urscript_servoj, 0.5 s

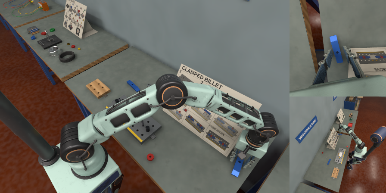R joints 26 62 -27 63 28 62 -67, 525 -408 44, 0 0 -100, -24 97 0, 44. Torso joints 407. Base. Camera 13 -418 869, 43 54 -73, 73 -68 -7
servoj([0.4516, 1.0791, -0.4788, 1.0942, 0.4823, 1.0741, -1.1772])
rq_move(174)
set_torso([0.407])
set_base([0.000, 0.000, 0.0000])

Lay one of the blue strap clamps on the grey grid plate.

servoj([0.4629, 1.0905, -0.4764, 1.0916, 0.4851, 1.0641, -1.1799])
